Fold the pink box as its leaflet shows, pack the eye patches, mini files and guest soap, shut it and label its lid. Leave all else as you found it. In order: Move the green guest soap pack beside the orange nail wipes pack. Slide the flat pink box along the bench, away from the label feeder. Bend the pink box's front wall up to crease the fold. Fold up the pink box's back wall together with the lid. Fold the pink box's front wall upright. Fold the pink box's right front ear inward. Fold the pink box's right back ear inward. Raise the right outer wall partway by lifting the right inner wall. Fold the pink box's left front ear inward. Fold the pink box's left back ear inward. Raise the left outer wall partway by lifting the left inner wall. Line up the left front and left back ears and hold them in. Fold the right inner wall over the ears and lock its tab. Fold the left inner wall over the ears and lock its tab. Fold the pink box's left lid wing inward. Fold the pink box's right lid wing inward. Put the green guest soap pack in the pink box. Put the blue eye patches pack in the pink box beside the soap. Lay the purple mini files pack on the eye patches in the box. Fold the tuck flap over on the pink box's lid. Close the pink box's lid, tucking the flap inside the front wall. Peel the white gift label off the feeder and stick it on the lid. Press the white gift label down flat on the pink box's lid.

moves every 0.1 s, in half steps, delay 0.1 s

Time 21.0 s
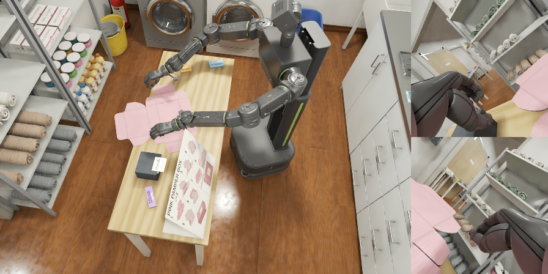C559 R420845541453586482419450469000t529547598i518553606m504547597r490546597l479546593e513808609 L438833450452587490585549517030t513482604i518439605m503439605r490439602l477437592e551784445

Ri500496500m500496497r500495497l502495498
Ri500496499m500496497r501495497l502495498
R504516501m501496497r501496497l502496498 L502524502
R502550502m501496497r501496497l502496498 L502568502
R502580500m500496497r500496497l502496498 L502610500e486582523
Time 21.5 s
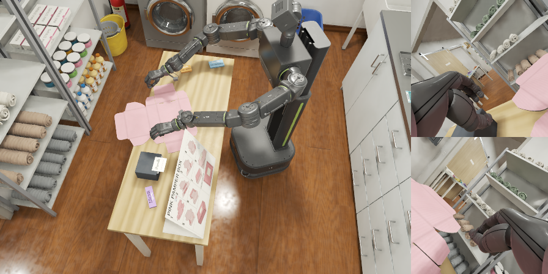C559 R420846541453586482419450469000t529547598i518548606m504540592r491539592l481538590e513808609 L438833450451587490585550517030t513482604i518439605m503439605r490439602l477437592e551785445

R502594500m500496496r500496497l502496498 L502636500e483600533
R504584499m500496496r501496496l502496497 L502628500
R504560501m500496496r501496496l502496497 L504598501
R504534501m500497496r501496496l502497497 L506560501
R504516501m500497496r500496496l502497498
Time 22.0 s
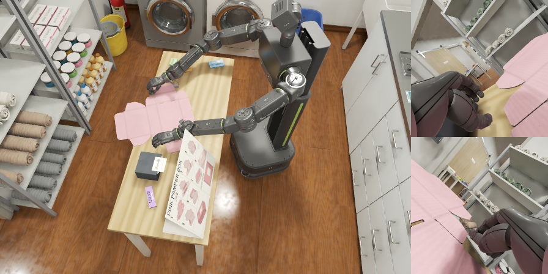C559 R420861541453587482419450469000t529547598i518548606m504534586r492532587l483532586e515817604 L438856450452587490585549517031t513482604i518439605m503439605r490439602l477437592e549801450

Rm500497496r500496496l502498498
Rm500497496r500497496l502498498
Rm500497496r501497496 Lt500501501
Ri499498499m500497496r501497496
Rm500498496r500497496l502500499
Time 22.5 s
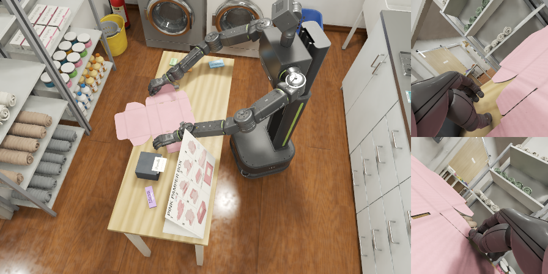C559 R420863541453586482419450469000t529547598i518549606m504529580r492527581l484527583e516818604 L438859450451587490585550517029t513481604i518439605m503439605r490439602l477437592e549804451

R508500499i499497499m500498496r500497496 L505502505t500502501
R518498497502500498500m500498496r500497496l502500499 L511502514500502498500
R534498498501498496500i501496499m500498496r500497496l502500499 L524502522499504496500
R549498502503498491500i501496499m500498496r500498496e503490540 L542502529501504494500t501505500
R565498511504498489500m500498496r501498496l502500499e505488554 L558502533503504491500
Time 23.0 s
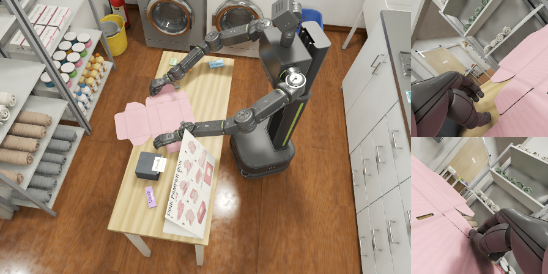C559 R422863541454587482419450468000t529547598i517548605m504525573r493523575l485527581e516818605 L439860451452587491586549517027t512478604i518439605m503439605r490439602l477437592e549803450

R574498520504498487500m500499496r501498496e508486561 L572502532502502488500t501507501
R579500525506498487500r500498496l502500499e513486565 L578500531502504486500t501508501
R580500527506498487500i500498500m500500498r500498496 L582502531502506486500
R580500529506494487500i500499500m500500498l501500499 L583502533504508485500t500508501
R580500529506490487500r500500497 L582504531504512485500e534468462
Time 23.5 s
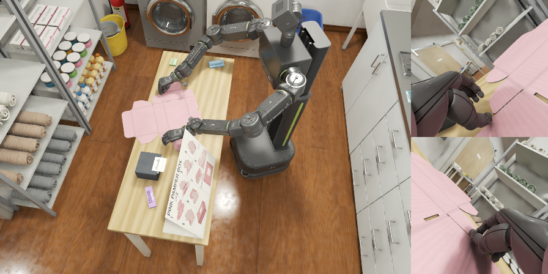C559 R436863544460590484416457466000t529547598i518548606m504524568r493520570l485526580e518816618 L452860457458590492589543515029t513481604i518439605m503439605r490439602l477437592e556798440

R580500529506488487500i499498499r500500498l502500499 L583504533504514485500
R580500529506486487500m500501499r500500498l502500499 L583504533502516486500t501507501
R580500529506484487500m500501499r500500498l502500499 L583504533502518486500
R580500529506484489500m500501499r500500498l502500499 L582504531500518488500t501507501
R580500529504484489500m500501498r500500498l502500499e523476553 L583504533500518490500
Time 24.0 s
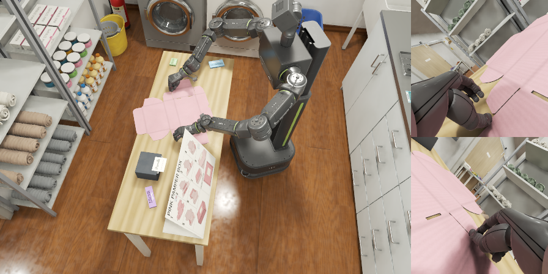C559 R452863550469594485416466458000t529547598i517550606m504524566r493520567l485525578e523813630 L468860463466594497594534507030t512481604i518439605m503439605r490439602l477437592e563793433

R580500529505484491500r500500498l502500499 L583504533501518492500t501507501
R580500529503484493500m500501498l502500499 L583504533501518492500e538486473
R580502529503486493500r500500498 L583504533501518494500e538490475
R580502529501486496500i500498499m500501498l501500499 L585504532501518494500e539494477
R580502529501486496500r500501498 L585504532501518496500e543502477
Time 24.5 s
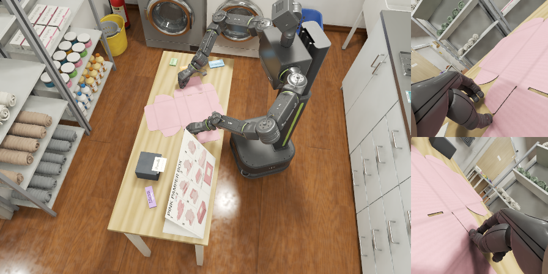C559 R467862556475596485419471449000t529547598i517549606m504526563r493521564l485524577e528809641 L483860470471596501596529496030t512482605i518439605m503439605r490439602l477437592e571790427

R580502529502484498500i500498500l502500499 L585504532502518498500e545502476
R580502529502484498500i500499500m500501499r500501498l502500499 L585504532500518500500e543502479
R565494525m500501499 L569496525500514500500e537496481
R538478518m500501499r500501498l502500499 L540482511t502507500e524488488
R514456510m500501498l502500499 L519460503t502506500
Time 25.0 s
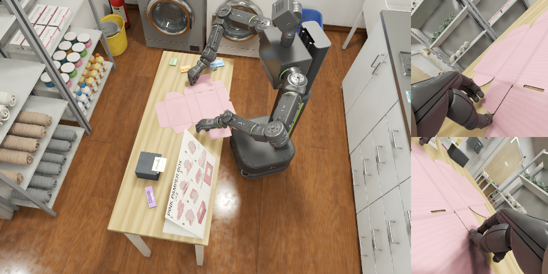C559 R483862561478596483424472441000t529547598i517550606m504527561r493522562l485524576e536806650 L499860476472596504595528485031t512483605i518439605m503439605r490439602l477437592e580790422

R507434503500498500500r500501498l502500499 L509436505t500499499
R508434499 L509434507t499495499
R510452498m500501499r499501498l501500499 L509452507500502500500t499495499
R506476499500498500500m500501499 Lt499496500
Rm500501499r499501498l501500499
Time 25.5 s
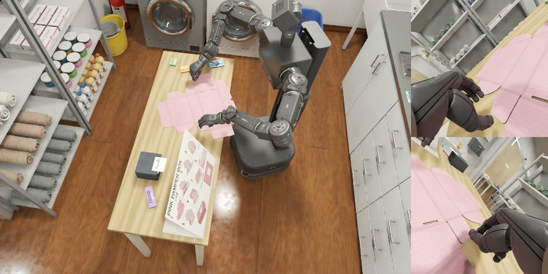C559 R485852562478596483425473440000t529547598i517548606m504529559r493523559l486524575e538801653 L501850477473596504595528483032t513484604i518439605m503439605r490439602l477437592e584784421

Rm500501499l502500499
Rm500501499r500501498l502500498
Rm500501499
Rm500501499
Rm500501499r500501499l501500498 B499500500
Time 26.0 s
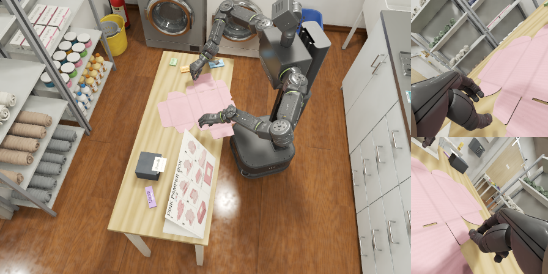C559 R485852562479596483425473440000t529547598i517548606m504530557r493525556l486523572e538801653 L501850477473596505595528483030t512482604i518439605m503439605r490439602l477437592e584784421

Rm500501499r500501499 B491500501
Rm500501499r500501499 B476500502
Rm500501499r500501499l502500498 B460500503
R513492504m500501499r500501499 B450499503
Rm500501499r500501499 B448499503
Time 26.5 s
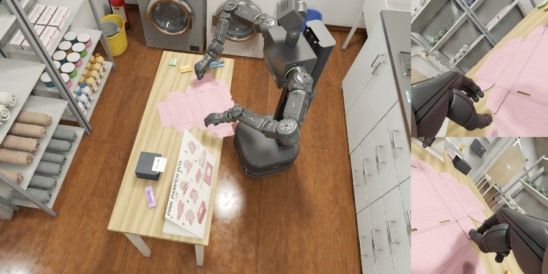C559 R496852564479596483425473439000t529547598i517548606m504532555r493527554l486523570e546801655 L513850479473596504595527483030t512482604i518439605m503439605r490439602l477437592e594784423

Rm500501499r500501499l501500498 B454499503
Rm500501499 L492504499 B468500502
Rr499501499l501500498 B485500501
Rl501500498
Rr499501499
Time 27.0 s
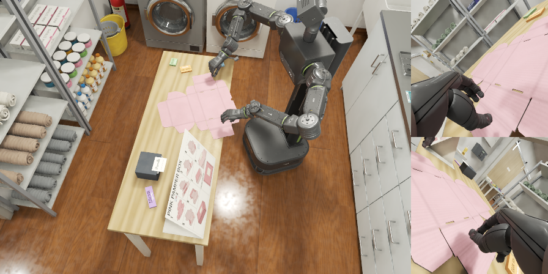C559 R514851568479596483426472439000t529547598i517548606m504533554r492528552l486523568e564801660 L531849483472596504595528484030t512482604i518439605m503439605r490439602l477437592e613784428

Rr500501499l501500498
Rr500501499
Rr500501499l501500498
Rr500501499
Rr500501499l501500498
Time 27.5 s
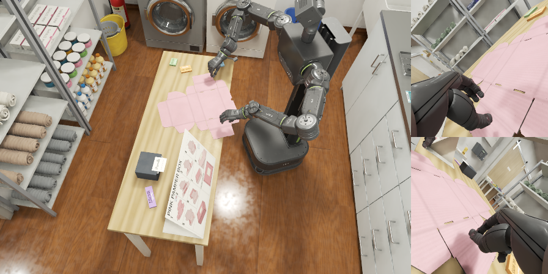C559 R513851568479596483426473439000t529547598i517548606m504534554r492530550l486523566e564801660 L530849483473596504595528484030t512482604i518439605m503439605r490439602l477437592e613784428

Rr500501499
Rr500501500l501500498
hold
Rl501500498
hold
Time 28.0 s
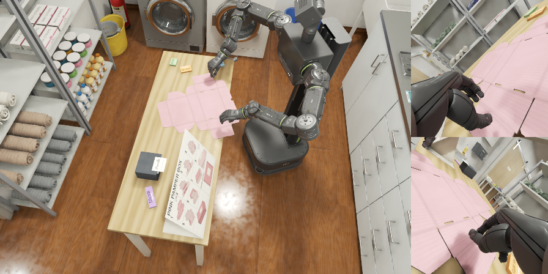C559 R513852568479596483426473439000t529547598i517548606m504534554r492531549l486523564e564801660 L530850483473596504595528484030t512482604i518439605m503439605r490439602l477437592e613784428

hold
Rl501501498 Lt500501500i500499501m500501500
Lt500506501i499493502m500508496r500503499
Lt500516501i497483501m501520483r501515490l502511497
Rl501500498 Lt500523500i496477499m501521470r502526473l504525486
Lt500522498i496481497m501514466r502522460l505528467
Rl501500498 Lm501505479r501510467l503516466
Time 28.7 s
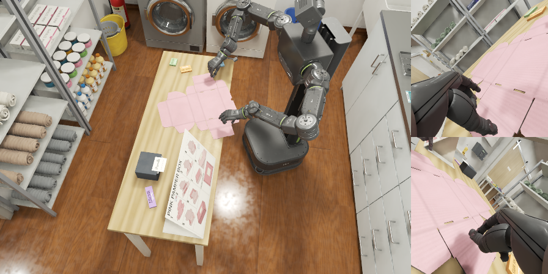C559 R513852568479596483426473439000t529547598i517548606m504534554r492531549l486523561e564801660 L530850483473596504595528484049t512501606i515417606m504461580r491462582l480458583e613784428

Lm501501489r500501485l501504476
Li500497499m500500495r500500497
Rl501501498 Lr500500498
R493500485502496498500 L500496514501498504500t501496501i500506500r500499497l500500498
R478502451505490495500 L495490541501494508500t501492500i500512495
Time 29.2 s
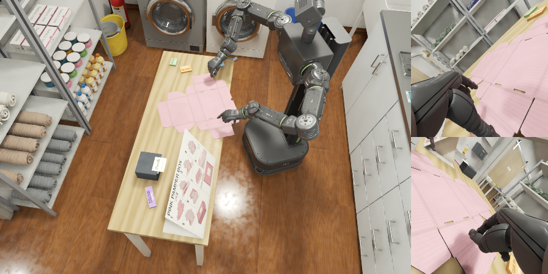C559 R513852568479596483426473439000t529547598i517548606m504534554r492531549l486524558e564801660 L530850483473596504595528484060t512510603i513412604m505463562r492467558l482467551e613784428

R460504418507484491500l500500498 L494484570502490514500t501489496i500511493
R450506395508480488500 L495486588503490516500t500487489i500510487
R444506386510480486500l501501498 L506490594503492516500t499488487i500510491e433526534
R445504381510478486500 L522498596502500514500t500489491i501511495
R445504381510478486500l501501499 L538506593504506510500t501490496i501508499
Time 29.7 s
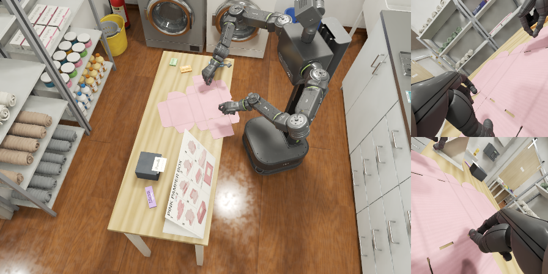C559 R504853551488598486432482429000t529547598i517548606m504534554r492531549l485524556e552802646 L529847497464593503593536490031t513491593i513433592m505463562r492466556l482467550e605788431

R445504381510478488500l500501499 L547514587503512508500
R445504381510478488500l500501498e446488361 L551518585503514506500
R443506382510478488500e457490353 L555520584501514506500
R443506382508478488500l501501498 L555522584501514506500e455536536
R443506382508478488500 L555522584501516504500t499502499i500502499
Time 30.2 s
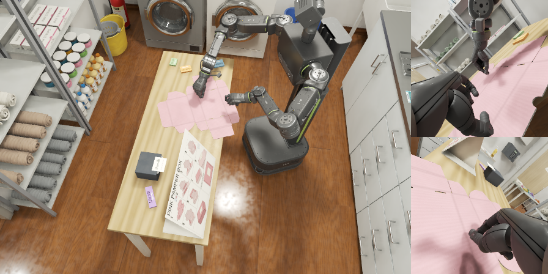C559 R493855528500600493442494419000t529547598i517548606m504534554r492531549l485526554e539800620 L538850514460591507590541483019t514483591i514439592m505463562r492466556l482467550e596794437

R452502399506482489500l500501498 L547518573501514504500t500496498i501507497m500500498r500500498l500500499
R472502432505488493500 L533512549t500499500i500499500m500501500r500500499l500499500
Rl500501498 Li499498501m500500501l501500500
R498500490 Lm500500501r500500501
Rl501501498
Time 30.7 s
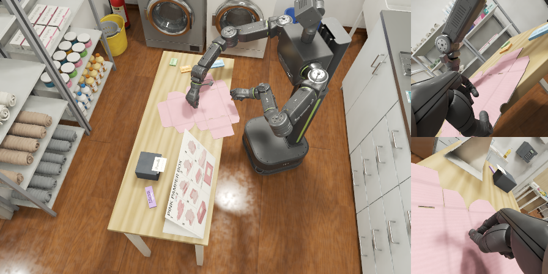C559 R486856512506600497450501413000t529547598i517548606m504534554r492531549l484527552e538802595 L544853525459591510588542478017t514482591i514440591m505464562r492466555l482467550e589800443

hold
Rl500501499
Rl500501499
Rl500501499
Rl500501499
Rl500501499 L500500500
Rl500501499
Rl500501499
Rl500501499 L502498502
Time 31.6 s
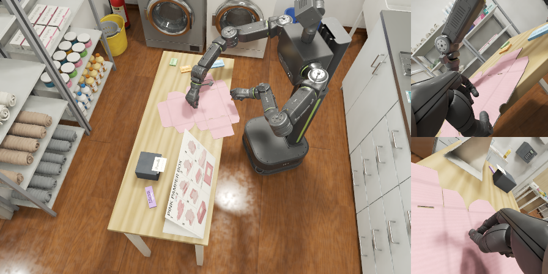C559 R486856512506600497450500413000t529547598i517548606m504534554r492531549l483529549e538802594 L544853525459591510588542477018t514482591i514440591m505463562r492466556l483467550e589800443

Rl500501499 L502498502
Rl500501499
Rl500501499 L502502502
R502506502l500501499 L500532502
R502516502l500501499 L498566500e501538508
R502526502l500501499 L489578498e500540510
R502530502 L479568493
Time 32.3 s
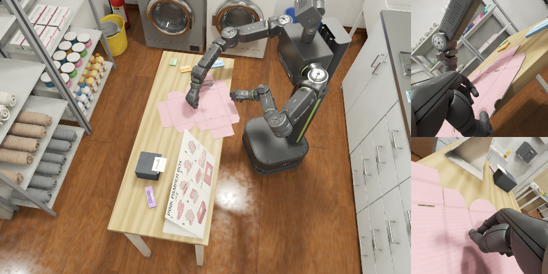C559 R486857513506600497450500413000t529547598i517548606m504534554r492531549l482531546e538802594 L544859525459591511588542477018t514482591i514440591m505463562r492466556l483467550e590803444

R502530502 L466542490
R504528501 L457520487
R504520501 L462490490499492494500
R505516503 L474468492497482484500e477464510
L483454493496472476500e467452520
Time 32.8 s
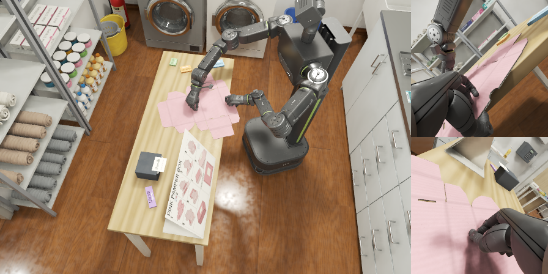C559 R486861512505600496450499413000t529547598i517547605m504534554r492531549l482532546e538805593 L537865523460591510589541479018t514482591i514440591m505463562r492466556l483467550e589806445

L487446494495466472500e463446522
L488444492497464470500e467446522
L486438492497464470500e466430524
Re501508494 L476418490498472474500e470402525
L461396488499480482500e483388517
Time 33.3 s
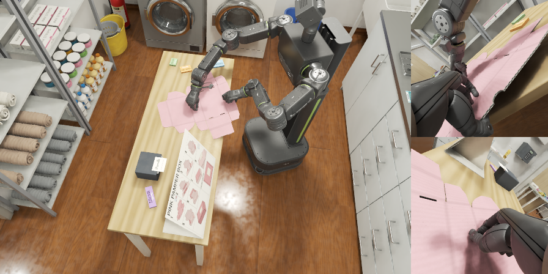C559 R486861512505600496450499413000t529547598i517547605m504534554r492531549l482532546e539805593 L535855521477597501597523499018t514483591i514440591m505463562r492466556l483467550e583796449

L445382485e497392509
L432380481t499499499e508410501
L421390479e510430500
L421406479t499498499
L464456490
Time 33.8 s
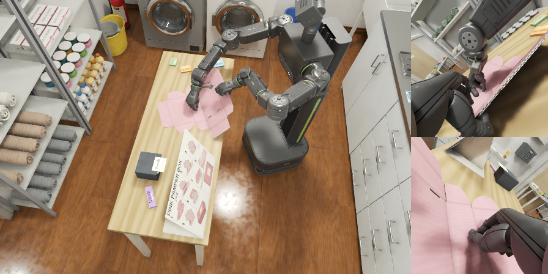C559 R486861512505600496450499413000t529547598i517547605m504534554r492531549l482532546e539805593 L523834518483598499598517506018t514483591i514440591m505463562r492466556l483467550e582777451

L517510505
L558560517
L572588520t500499499e489548506
L572602520500502502500
Ri500501500 L568606521499506504500
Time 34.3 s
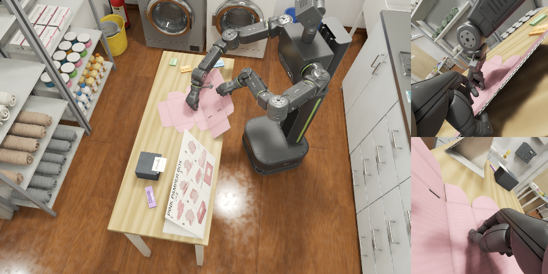C559 R486861512505600496450499413000t529547598i517547605m504534554r492531549l482532546e539805593 L528839519482598499598518506017t513482590i514440591m505463562r492466556l483467550e582778450

Ri500501500 L575592524499510508500t501499500
R505512503i500500501 L583566524500516510500t501500500e498554502
R503490504i500500501 L571516500500520500500e520506476
R505464505 L548470470500520486500t500501501
R521442515497508505500 L516444428499514484500
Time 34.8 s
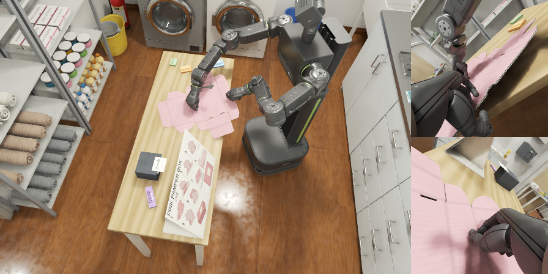C559 R486861512506600496450500413000t529547598i517547605m504534554r492531549l482532546e539805593 L542852522479598500598521497017t514481590i514440591m505463562r492466556l483467550e581789450

R541426524492516512500 L495442399501508492500
R560424532487522518500 L482446383500504502500e615458414
R571428537483524521500e500458606 L473452375501502508500e621468423
R573430538481526521500e507470598 L464456374500498512500
R573434536481526519500e510480585 L454462374499492516500
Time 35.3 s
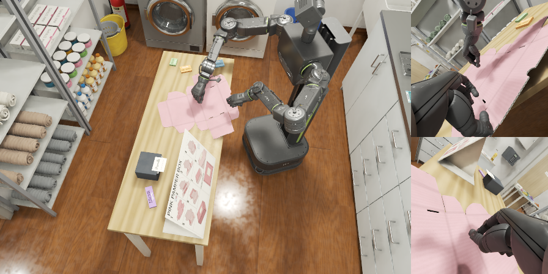C559 R494848517495599490441489420000t529547598i517547605m504534554r492531549l482532546e537797607 L540842501482598502598518492018t514482591i514440591m505463562r492466556l483467550e600779435

R577446534479522522500 L441470380493486521500
R582464529477520522500 L428478386490480526500
R589490521476514524500 L419484392489476530500
R594514515474508525500 L414486397489474532500
R597532508472504527500 L412490399488474535500e488522502
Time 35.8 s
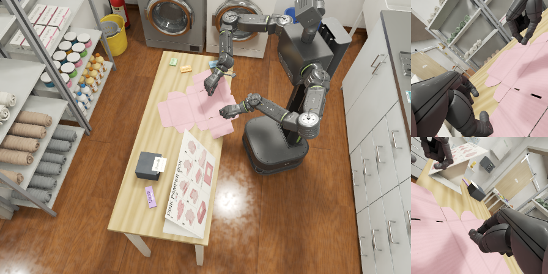C559 R509840522478595478434469432000t529547598i517547605m504534554r492531549l482532546e540798623 L526837478467594495594533501018t514482591i514440591m505463562r492466556l483467550e613780428

R594540504472500525500 L415490403488474535500
R573530502479500520500 L437492428490480526500
L463494460
L485496484497494509500
hold
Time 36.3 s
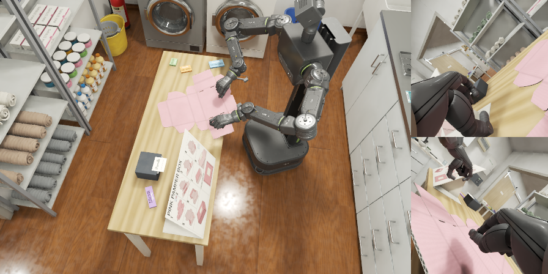C559 R523845522465587465439451438000t529547598i517547605m504534554r492531549l482532546e545813628 L513835462453587484587549511018t514482591i514440591m505463562r492466556l483467550e612784428

hold
R502500502
Lt502501504i503504502m500505496r500503495l500501496
Lt513511509i504509503m500503491r500502494
Lt513513508i504515492
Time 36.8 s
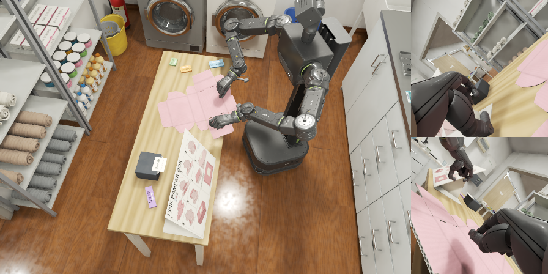C559 R523846522465587465439450438000t529547598i517547605m504534554r492531549l482532546e545814628 L512835462452586484586550511016t515483593i515442593m505466560r492468553l482468548e611785428

Lt514513505i502515491
Lt515510502i500514490
Lt514508500i498511488r500500499
Lt515507498i499510488
Lt515507496i499508487
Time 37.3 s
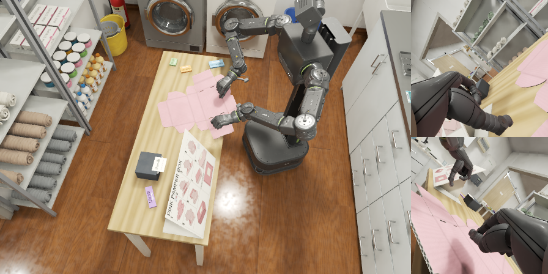C559 R523846522465587465439450438000t529547598i517547605m504534554r492531549l482532546e545814628 L512835462452586484586550511023t540502600i517464578m505466554r492468550l482468546e611785428

Lt515506494i499506487
Lt516504491i499503489
Lt517501490i500500492
Lt517499489i501498494
Lt517496487i500497495
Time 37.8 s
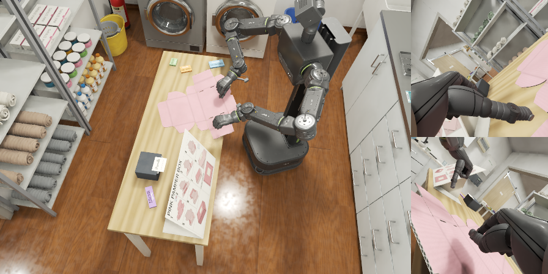C559 R523846522465587465439450438000t529547598i517547605m504534554r492531549l482532546e545814628 L512835462452586484586550511028t566509589i516471560m505466553r492468550l482468546e611785428

Lt517494485i500497496
Lt515493484i500496496
R502502502 L498500500t510495489i501497497
R500524500 L466506490498498502500
R500548498e507522495 L425514476494496503500
